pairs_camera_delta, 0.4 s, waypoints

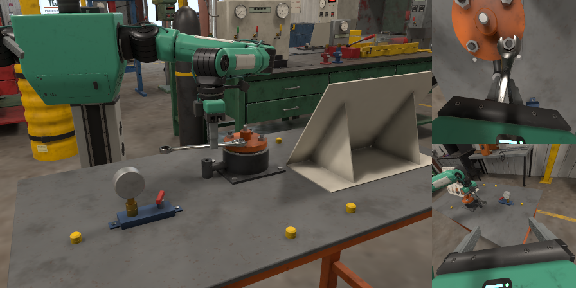R -541 -215 882, 76 62 -20, -50 35 -79, 110. L -9 -4 945, 2 94 33, 20 32 -93, 20. Base. Camera 426, -2 -94 -35

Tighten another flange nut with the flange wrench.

R: position x=+0 y=-1 z=+0 rotation rx=+0.0 ry=+0.0 rz=+0.1 | L: position x=-2 y=-10 z=+24 rotation rx=+0.7 ry=+16.7 rz=+5.6 grip=-20 | base forward=+0 left=+0 turn_left=+0.0
